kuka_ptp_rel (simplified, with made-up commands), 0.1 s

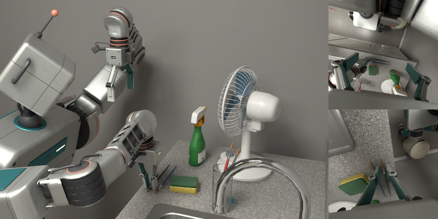R joints 118 -5 -85 88 -108 96 156, 468 174 933, 0 24 -97, -100 2 0, 18. L joints 165 49 -87 109 -101 158 -172, 324 266 1217, 0 0 -100, 0 100 0, 144. Torso joints 168. Camera 959 -991 1689, -33 88 -35, 94 35 -1

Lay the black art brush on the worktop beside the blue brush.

R: PTP_REL {A1 0.33, A2 -0.02, A3 0.20, A4 -0.18, A5 0.21, A6 0.27, A7 -0.21}
